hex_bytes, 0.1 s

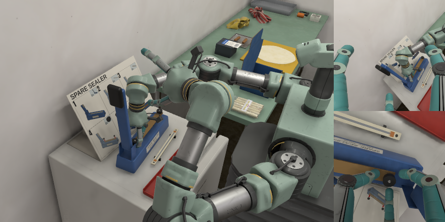R -74 868 969, -3 100 -6, -61 -7 -79, 43, tips 0 -30 147, 25 15 146, -26 15 147. L 15 449 770, -44 26 86, 88 -3 47, 142, tips 0 82 147, 71 -41 147, -71 -41 147. Base. Camera 968, 4 59 80, 100 -6 0

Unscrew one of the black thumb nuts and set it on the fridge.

800800800800800800B4280081C8027EB7F17FF8187ED805800800800800800800000800800800800800800800800800800800800
